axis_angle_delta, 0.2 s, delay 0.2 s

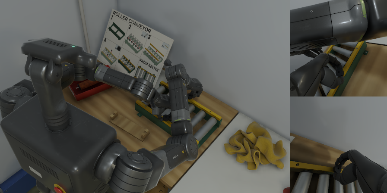R 619 -141 84, 0 0 -100, 85 -52 0, 21, tips 15 29 124, 24 65 125, 6 66 125, -10 42 57, -22 42 51. L 443 -112 85, 0 -1 -100, -79 61 0, 25, tips 15 -28 124, 24 -66 126, 6 -68 126, -10 -40 66, -21 -39 59. Base. Camera -247 -435 1026, 58 36 -73, 54 -84 1

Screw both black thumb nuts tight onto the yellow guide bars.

right position: 0.0 -0.1 0.0; rotation: -0.01 0.00 1.00 24.4; gripper: 2.7; thumb: 0.1 -0.3 -0.1; index: 0.0 0.4 0.0; middle: -0.1 0.3 0.0; ring: 0.0 0.0 0.1; little: 0.0 -0.1 0.1
left position: 0.1 0.1 -0.1; rotation: 0.02 0.00 -1.00 24.1; gripper: 0.5; thumb: 0.3 -2.9 -1.1; index: -0.2 1.5 -0.5; middle: -0.1 1.6 -0.6; ring: 0.0 0.0 -0.3; little: 0.0 0.0 -0.2
base: 0.0 0.0 0.0
